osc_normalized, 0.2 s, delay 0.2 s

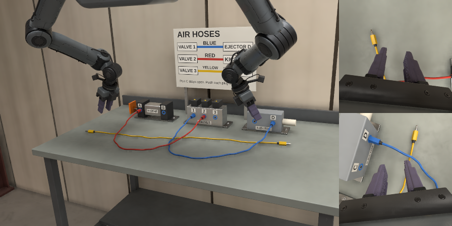R 455 -249 962, 24 -39 -89, -85 -53 1, 36. L 326 450 962, 9 44 -89, 98 -20 0, 36. Base. Camera -869 -630 1420, 82 49 -30, 50 -87 -6

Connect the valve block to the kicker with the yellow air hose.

[-0.032, -0.170, -0.036, -0.009, 0.009, -0.182, 0.22, -0.103, 0.033, -0.035, 0.011, 0.009, 0.236, 0.22, 0.000, 0.000, 0.000]
